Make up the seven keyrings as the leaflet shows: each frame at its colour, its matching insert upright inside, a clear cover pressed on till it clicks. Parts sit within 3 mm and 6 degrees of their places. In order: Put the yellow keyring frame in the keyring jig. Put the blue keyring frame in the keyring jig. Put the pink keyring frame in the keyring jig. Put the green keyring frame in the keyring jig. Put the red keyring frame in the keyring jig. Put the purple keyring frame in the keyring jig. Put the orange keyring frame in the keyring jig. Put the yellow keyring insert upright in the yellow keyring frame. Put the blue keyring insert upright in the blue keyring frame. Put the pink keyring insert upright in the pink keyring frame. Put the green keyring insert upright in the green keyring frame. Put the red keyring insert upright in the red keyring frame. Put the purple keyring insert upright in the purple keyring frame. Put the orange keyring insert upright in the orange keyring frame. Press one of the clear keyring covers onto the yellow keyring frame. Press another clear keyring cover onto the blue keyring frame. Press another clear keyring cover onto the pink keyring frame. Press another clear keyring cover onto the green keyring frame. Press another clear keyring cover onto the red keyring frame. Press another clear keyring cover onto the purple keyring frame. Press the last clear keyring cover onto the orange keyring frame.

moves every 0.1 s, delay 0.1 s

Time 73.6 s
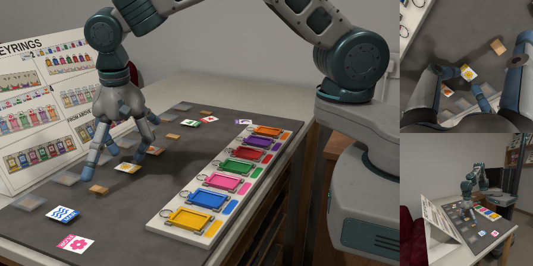C523 R464595446505599509411500545039t500471657i624500638m500529658r376500638e526500443

R499513500
R499514500
R499511499
hold
hold
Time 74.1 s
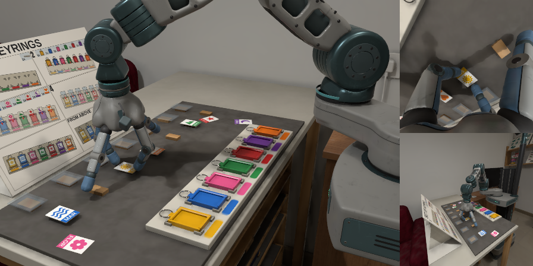C523 R463600446505599509410500545039t500471657i624500638m500529658r376500638e524502443

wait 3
Rt500505500m500495500
hold
Rt500505500m500495500
Rt500505500m500495500
Rt500505500m500495500
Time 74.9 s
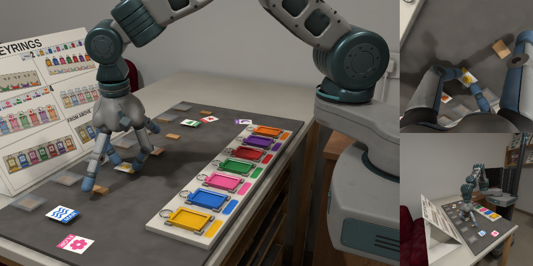C523 R463600446505599509410500544030t500476657i624500638m500524658r376500638e524503443

Rt500502499m500497499
Rt500503498i498500502m500494497r503500502
Ri496500504r504500504
Ri495500504r506500505
Ri496500504r507500505
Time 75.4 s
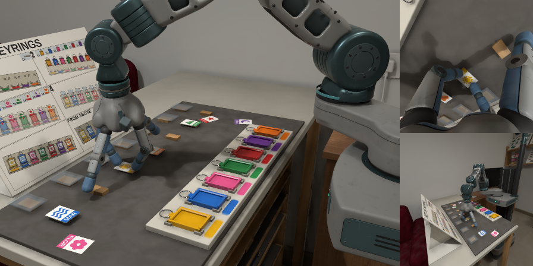C523 R463600446505599509410500544029t500476658i621500640m500524658r379500641e524503443

hold
Ri495500504r506500504
Ri498500502
R500496500
R500488500
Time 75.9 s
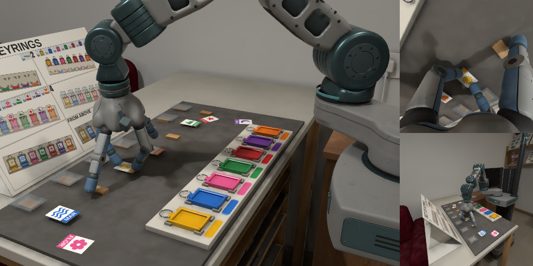C523 R463600446505599509410500544029t500476658i616500645m500524658r387500646e524503443

R504479495
R511472485
R519475473
R525486463
R529496458
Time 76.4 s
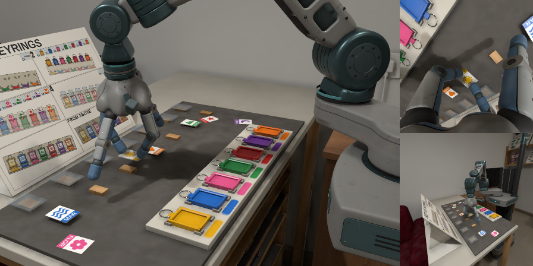C523 R469589437504599509410499545029t500476658i617500645m500524658r387500647e530496441

R530499456e519492486
R530499456
R530500457
R529500457
R529500458
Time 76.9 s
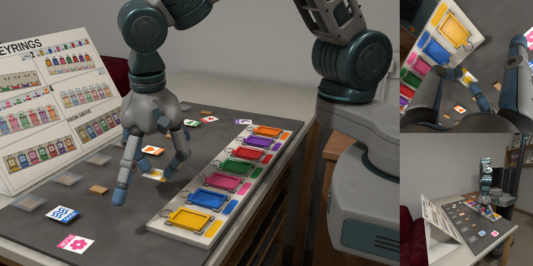C523 R483589417504599510411499545029t500476658i617500645m500524658r388500647e540491433

R527502463500500499500
R522505469
R516507476
R511508483
R508508489
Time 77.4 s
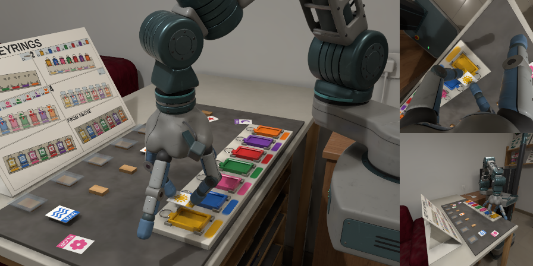C523 R496591397504599510411500545029t500476658i617500645m500524658r388500647e545489426

R504506494
R502504497
hold
hold
hold
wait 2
